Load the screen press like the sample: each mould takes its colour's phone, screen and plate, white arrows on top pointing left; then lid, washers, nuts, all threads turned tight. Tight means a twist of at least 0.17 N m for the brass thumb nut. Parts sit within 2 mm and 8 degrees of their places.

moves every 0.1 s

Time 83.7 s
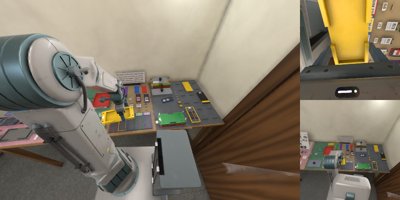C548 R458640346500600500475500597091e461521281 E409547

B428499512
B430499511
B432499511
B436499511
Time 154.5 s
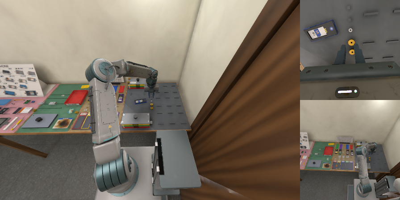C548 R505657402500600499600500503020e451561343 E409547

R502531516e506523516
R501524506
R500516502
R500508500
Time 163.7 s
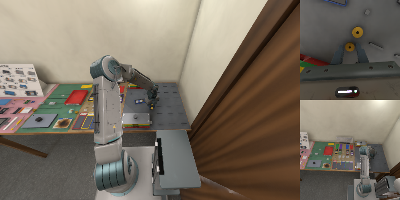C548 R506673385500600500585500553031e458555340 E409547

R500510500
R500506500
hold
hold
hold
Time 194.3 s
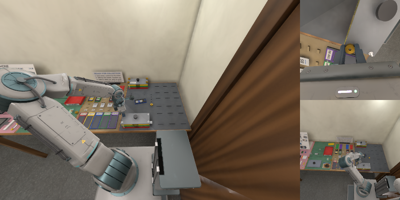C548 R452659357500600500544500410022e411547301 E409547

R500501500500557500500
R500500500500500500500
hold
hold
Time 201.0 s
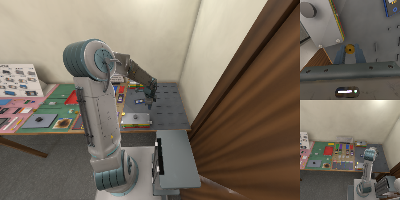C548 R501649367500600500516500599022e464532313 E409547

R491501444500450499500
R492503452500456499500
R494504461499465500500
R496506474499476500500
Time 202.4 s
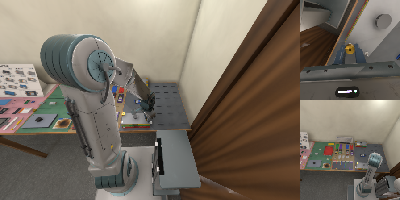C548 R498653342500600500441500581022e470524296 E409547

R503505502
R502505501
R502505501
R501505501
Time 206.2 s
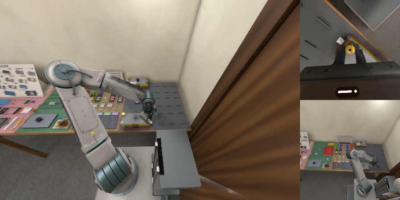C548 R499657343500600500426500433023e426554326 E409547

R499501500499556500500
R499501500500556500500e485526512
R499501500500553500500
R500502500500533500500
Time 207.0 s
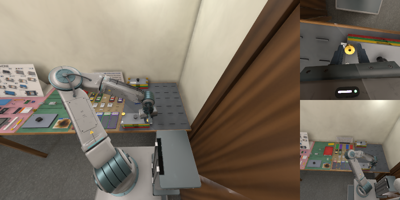C548 R499658343500600500406500466033e421561330 E409547

R500500500500444500500
R500500500500443500500
R500499500500443500500e517477488
R500499500500444500500
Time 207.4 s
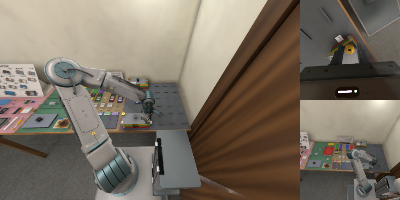C548 R499658343500600500462500407033e428551325 E409547

R500500500500444500500
R500500500500444500500
R500499500501444500500e522480486
R500499500501444500500
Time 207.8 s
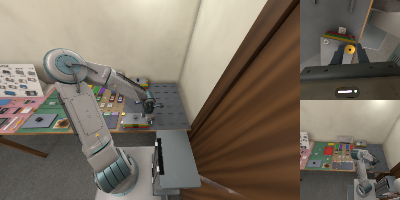C548 R499658343500600500543500410033e438541319 E409547

R500500500500444500500
R500500500500444499500
R500499500500444499500
R500499500500444500500
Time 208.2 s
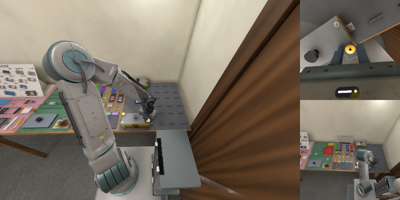C548 R499658343500600500596500472033e449534313 E409547

R500500500500444500500
R500500500500444500500e519492490
R500500500500444500500
R500500500500444500500
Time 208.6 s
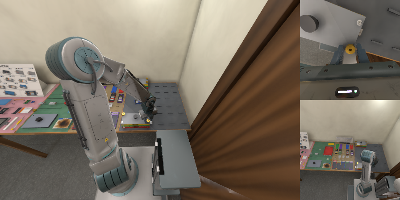C548 R499658343500600500585500553033e458530308 E409547

R500499500500444500500
R500499500500444500500
R500500500501444500500
R500500500501444500500
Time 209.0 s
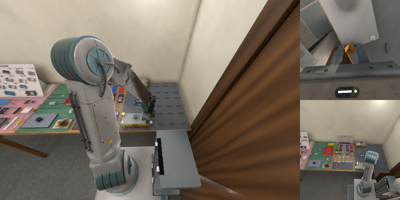C548 R499658343500600500528500596033e466528305 E409547

R500500499500444500500
R500500500500444499500
R500500501500448500500
R500500500500468500500
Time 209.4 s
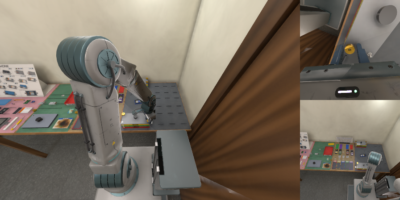C548 R499658343500600500449500586033e471527302 E409547

R500500500500489500500
hold
R500500500500500500500
hold
R500499499500504500487
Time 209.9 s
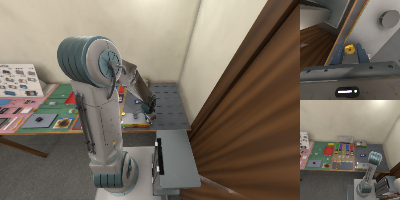C548 R499658343500600500441500580032e471527302 E409547

R500500500500524500500
R500500500500544500500
R499500500500554500500
R499500500500556500500
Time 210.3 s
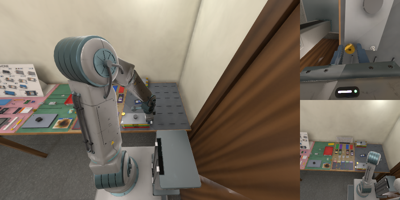C548 R499658343500600500491500600023e468527303 E409547

R500500500500556500500
R500500500500556501500
R500500500500556501500e484504508
R500500499500556500500
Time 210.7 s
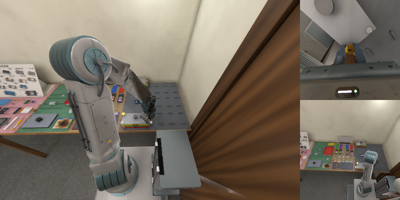C548 R499658343499600500568500574023e463528306 E409547

R500501499500556500500
R500501499499556500500
R500501499499556500500
R500501499499556500500e477510513
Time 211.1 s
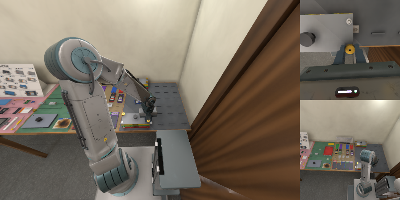C548 R499658343500600500600500510023e455531309 E409547

R499501499500556500500
R499501499500556500500
R499501499499556501500e474516516
R499501499499556501500
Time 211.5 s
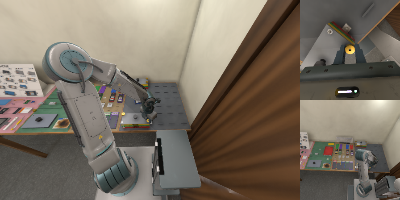C548 R499658343500600500574500432023e444536315 E409547

R499501499499556500500
R499501499500556500500
R499501499500556500500e474523516
R499501499499556500500
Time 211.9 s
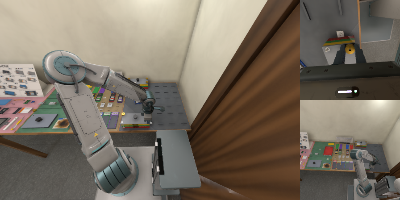C548 R499658343500600500489500401023e434544321 E409547

R499501499499556500500
R499501499500556500500
R499501500500556500500e481526514
R499501500500556501500
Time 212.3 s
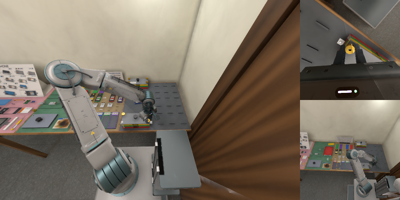C548 R499658343500600500419500441023e425555327 E409547

R499501500500556500500
R499501500499553500500e486525511
R500502500499533500500
R500502500500508500510
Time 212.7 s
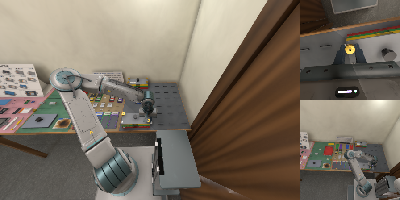C548 R499658343500600500400500507023e420564331 E409547

R500502500500479500500
R500502500500456500500e511482493
R500500500500445500500
R500500499500443500500
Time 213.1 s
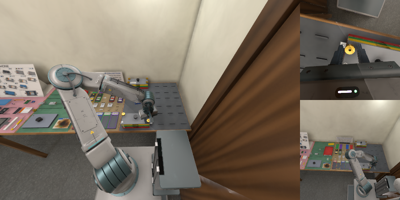C548 R499658343500600500410500456033e423558329 E409547

R500500500500444500500e517477488
R500499500500444500500
R500499500500444500500
R500500500500444500500e521478487
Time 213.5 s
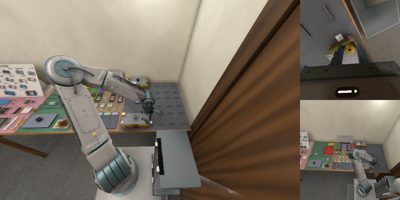C548 R499658343500600500472500404033e432547323 E409547

R500500500500444500500
R500499500500444500500
R500499499500444500500e524481486
R500500500500444500500
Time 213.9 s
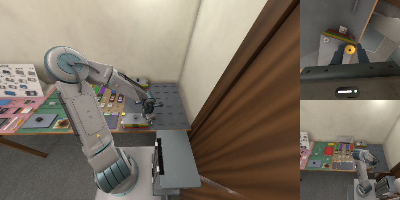C548 R499658343500600500552500415033e442538317 E409547

R499500500500444500500
R500499500500444500500
R500499500500444500500
R500500501500444500500e520491489
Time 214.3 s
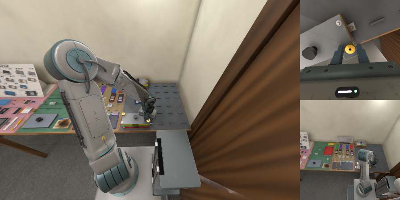C548 R499658343500600500598500482033e453532311 E409547

R500500500500444500500
R500500500501444500500
R500500500501444500500
R500500500500444500500
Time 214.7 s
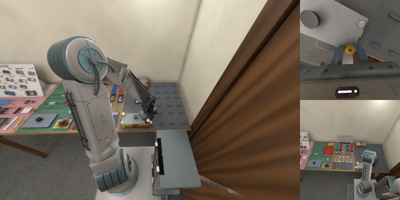C548 R499658343500600500579500561033e461529307 E409547

R500499500500444500500
R500499500500444500500
R500500499500444499500
R500500500500444499500e509498496
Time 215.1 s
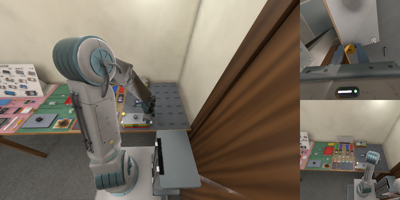C548 R499658343500600500508500600033e468527304 E409547

R500500500500444500500
R500500500500448500500
R500500500500467500500
hold
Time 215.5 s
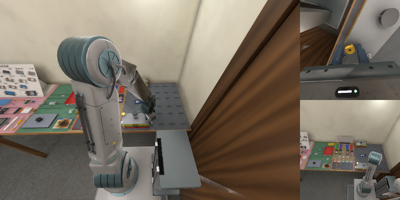C548 R499658343500600500442500581033e471527302 E409547

R500500500
hold
hold
hold
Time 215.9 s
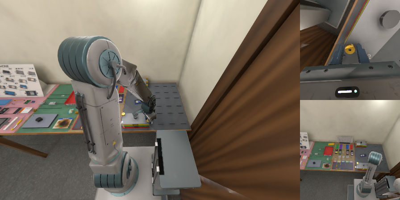C548 R499658343500600500441500581033e471527302 E409547

R500500500500523500487
R500500500500546500500
R500500500500555500500
R500500500500556500500
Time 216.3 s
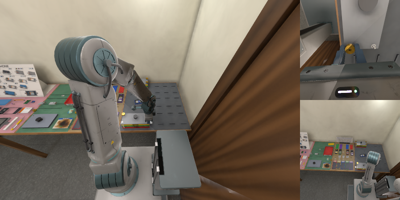C548 R499658343500600500501500600023e469527304 E409547

R500500500500557500500
R500500500500556500500
R499500500500556500500
R499500500500556500500
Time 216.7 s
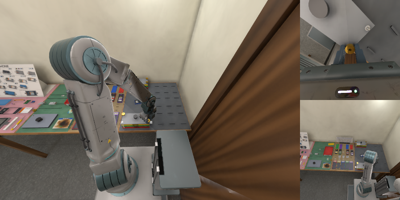C548 R499658343500600500575500566023e463528306 E409547

R499500500500556501500
R499500500500556501500
R500500500500556500500e479508510
R500500500500556500500
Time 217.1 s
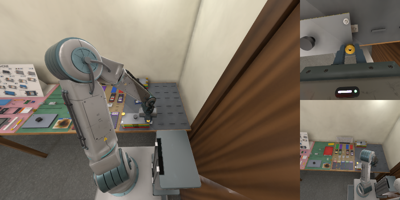C548 R499658343500600500599500489023e456531309 E409547

R499500499500556500500
R499501499499556500500
R499501499499556501500e474515516
R500501500500556500500
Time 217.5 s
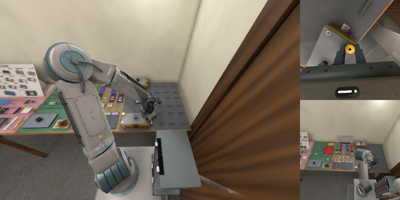C548 R499658343500600500558500419023e446536315 E409547

R500501500500556500500
R500501500500556500500
R500501500500556500500e474522516
R500501499499556500500
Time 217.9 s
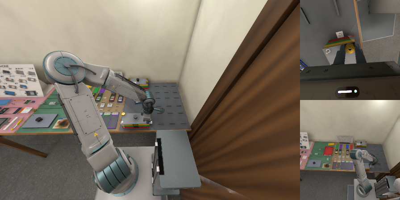C548 R499658343500600500489500401023e435544321 E409547

R500501499499556500500
R500501499499557500500
R500501499500557500500e480526514
R500501499500556500500
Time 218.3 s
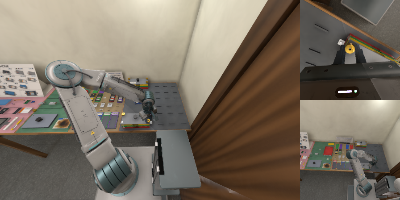C548 R499658343500600501413500451023e426554327 E409547

R500501498499556500500
R500501498499552500500e486524512
R500502498499533500500
R500502498499508500510
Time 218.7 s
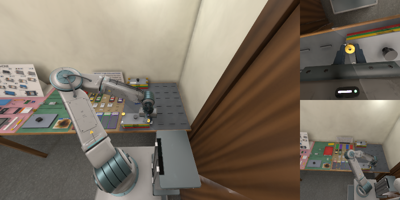C548 R499658343500600500400500508023e420563331 E409547

R499502498500479500500
R500502499500456500500
R500500500500445500500e515479490
R500500500500443500500
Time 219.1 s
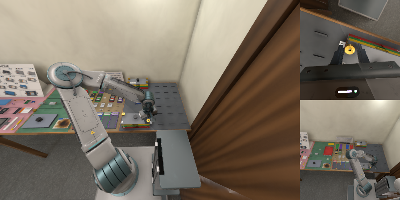C548 R499659343500600500415500447033e424556328 E409547

R500500500500444500500
R501499499500444500500
R500499500500444500500e520478487
R499499500500444500500
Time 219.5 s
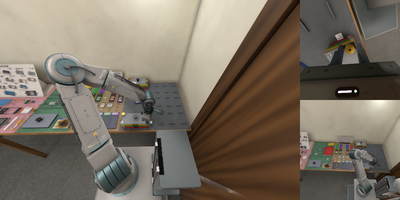C548 R499659343500600500482500402033e433546323 E409547

R500500500500444500500
R501500500500444500500
R501499500501444500500e523483486
R500499500501444500500
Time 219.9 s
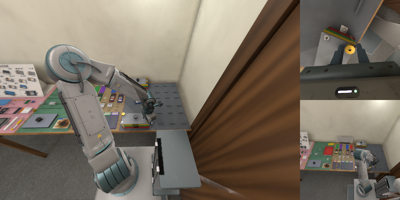C548 R499658343500600500561500421033e443538317 E409547

R499500500500444500500
R500500500500444499500
R500500500500444499500
R500499500500444500500
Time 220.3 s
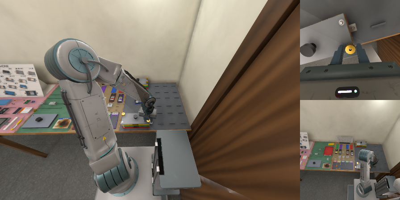C548 R499659343500600500600500492033e453532311 E409547

R500499500500444500500
R500500500500444500500
R500500500500444500500
R500500500500444500500
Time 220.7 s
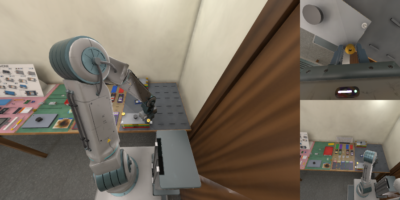C548 R499658343500600500572500569033e462529307 E409547

R500500500501444500500
R500500500501444500500e511497494
R500499500500444500500
R500500500500448499500
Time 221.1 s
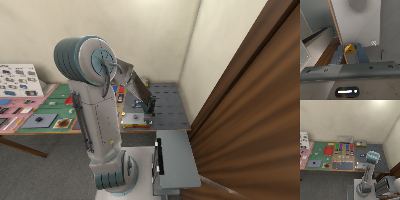C548 R499658343500600500498500600033e468527304 E409547

R500500500500467500500
R500500499500488500500
hold
hold
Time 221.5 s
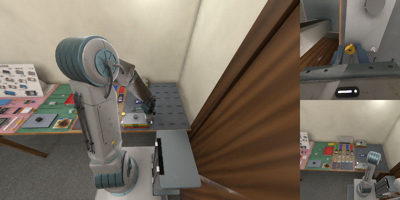C548 R499659343500600500478500598033e470527303 E409547

R500500500500524500487
R500500500500547500500
R499500500500556500500
R499500500500556501500
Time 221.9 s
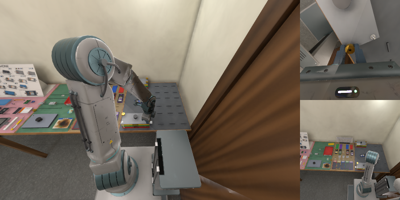C548 R499658343500600500532500595023e466528305 E409547

R499500500500556501500
R500500500500556500500
R500500500499556500500e480506510
R500500500499556500500
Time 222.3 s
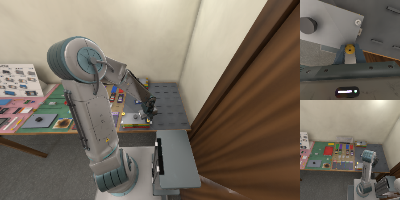C548 R499658343500600500595500530023e459529308 E409547

R499500500500556500500
R499500500500556500500
R499500499500556500500e477511513
R499500499500556500500
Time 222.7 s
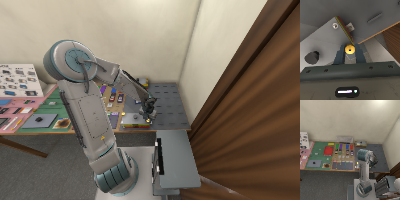C548 R499659343500600500586500449023e450533312 E409547

R499501499500556500500
R499501499500556501500
R499501499499556501500e474520516
R499501499499556501500
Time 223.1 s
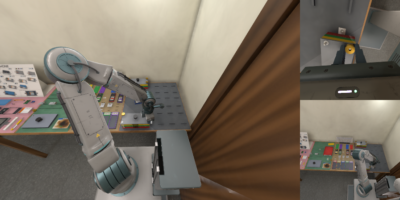C548 R499658343500600500530500405023e440540318 E409547

R499501499499556500500
R500501499500556500500
R500501499499556500500e476525516
R500501499499557500500
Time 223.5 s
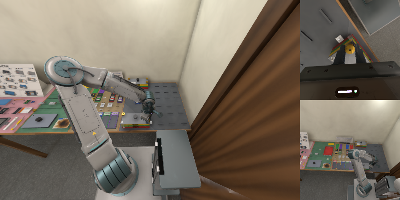C548 R499658343500600500441500419023e430549324 E409547

R500501499499557500500
R500501499500556500500e482525514
R500501499500556500500
R500501499499552500500
